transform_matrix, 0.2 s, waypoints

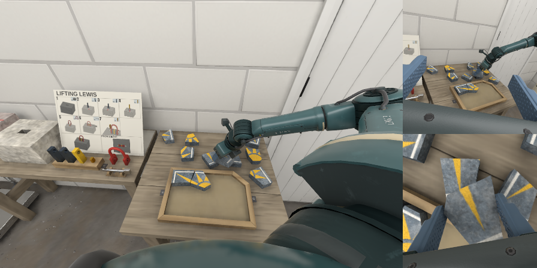R 437 -354 850, 39 1 -92, 4 -100 0, 65. L 344 265 1223, 36 -93 -9, -93 -37 4, 110. Base. Head -32 42. Camera 100 -44 1374, 63 -39 -67, -53 -85 0
right matrix: 0.919 0.037 0.393 0.437 0.034 -0.999 0.015 -0.354 0.393 0.000 -0.919 0.850; gripper: 0.065
left matrix: 0.065 -0.929 0.364 0.344 -0.069 -0.368 -0.927 0.265 0.996 0.035 -0.088 1.223; gripper: 0.110
base: 0.000 0.000 0.000
head: -0.557 0.733

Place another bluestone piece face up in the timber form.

right matrix: 0.883 0.277 0.378 0.384 0.255 -0.961 0.109 -0.334 0.393 0.000 -0.919 0.850; gripper: 0.056
left matrix: 0.065 -0.929 0.365 0.344 -0.069 -0.369 -0.927 0.265 0.995 0.035 -0.088 1.223
head: -0.554 0.733
